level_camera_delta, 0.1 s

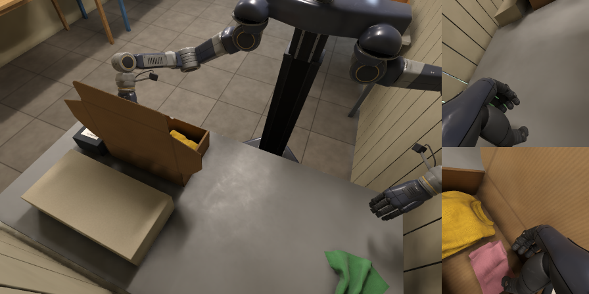R -304 740 631, 1 100 0, 3 0 -100, 49, tips 15 15 125, 21 79 125, 4 80 125, -13 80 122, -28 82 109. L 548 735 313, 0 100 0, 96 0 28, 40, tips 15 -19 124, 21 -74 125, 4 -74 125, -12 -75 122, -28 -77 110. Base. Camera 1642, 3 81 59, 100 -4 0

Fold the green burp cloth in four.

R501498500500500500495t500504500i500497500m500497500r500497500l500497500 L500500500500500500500t500500500i500500500m500500500r500501500l500501500 B500500500
